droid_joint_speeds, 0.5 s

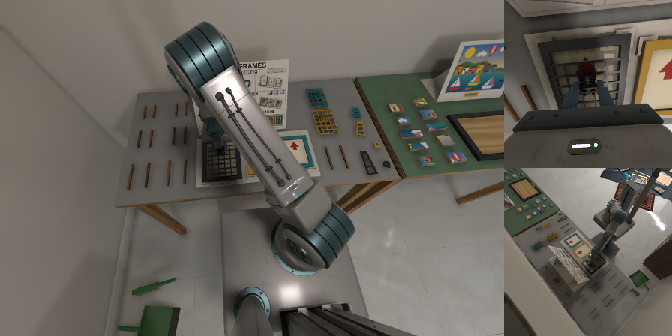R joints -40 50 -15 108 27 24 5, 490 227 47, 2 0 -100, 0 -100 0, 33. Torso joints 615. Base. Head -6 62. Camera -13 144 797, 47 -5 -88, -10 -99 0

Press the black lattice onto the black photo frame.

[0.10, 0.03, 0.07, -0.06, 0.03, -0.05, -0.07, 1.00, 0.000, 0.000, 0.000, 0.000, 0.00, 0.00]
